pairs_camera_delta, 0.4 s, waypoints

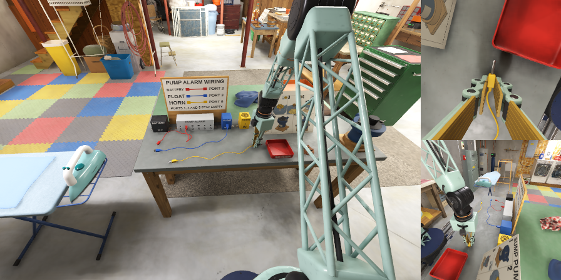R 303 25 1122, 0 72 69, 24 67 -70, 14. Camera 824, 0 -72 -69

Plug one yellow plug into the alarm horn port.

position x=-1 y=-14 z=-11 rotation rx=+0.0 ry=-0.2 rz=-0.1 grip=-14
